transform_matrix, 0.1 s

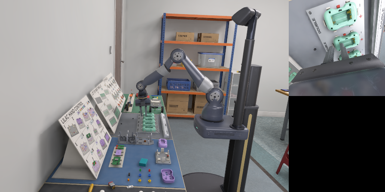R 536 -115 34, -11 1 -99, -99 1 11, 23. Base. Camera 542 1524 582, 0 -97 -24, -100 -1 4
matrix: -0.007 -0.994 -0.112 0.536 -1.000 0.006 0.008 -0.115 -0.007 0.112 -0.994 0.034; gripper: 0.023
base: 0.000 0.000 0.000

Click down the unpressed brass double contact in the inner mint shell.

matrix: -0.007 -0.994 -0.112 0.536 -1.000 0.006 0.008 -0.116 -0.007 0.112 -0.994 0.029
